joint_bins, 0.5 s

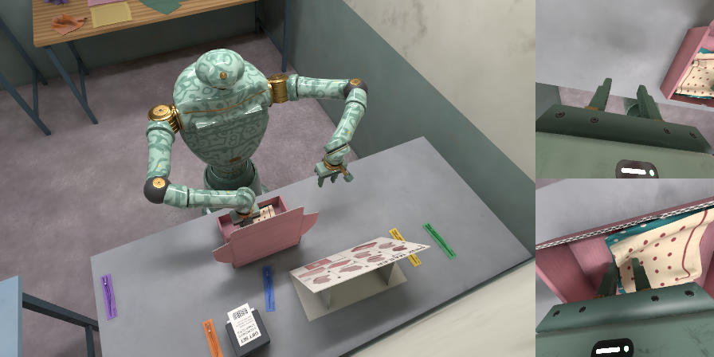R joints 102 21 -108 97 -116 86 -129, 483 -68 848, 0 0 -100, 1 100 0, 26. L joints 124 53 -110 105 135 -103 80, 496 274 991, 0 0 -100, -2 -100 0, 45. Torso joints 265. Base. Camera 1023 -211 2039, -50 22 -84, 39 92 1

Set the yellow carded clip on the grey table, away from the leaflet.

146 135 134 136 139 141 120 67 128 128 128 128 128 128 128 105 128 128 128 128
